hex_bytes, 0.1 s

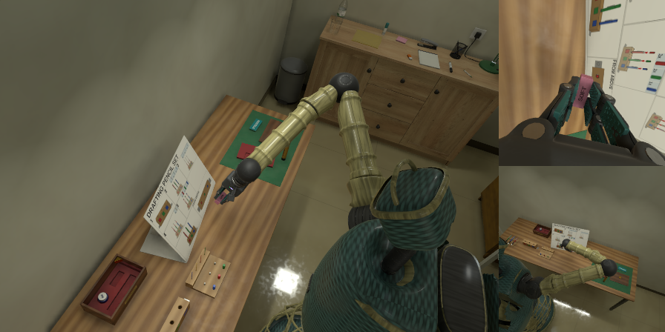R 40 1173 868, -35 92 16, -80 -38 47, 20. Base. Camera 1315, 10 74 66, 99 -13 0

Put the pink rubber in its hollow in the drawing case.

92B7FB7EC80982C7ECE52800800800
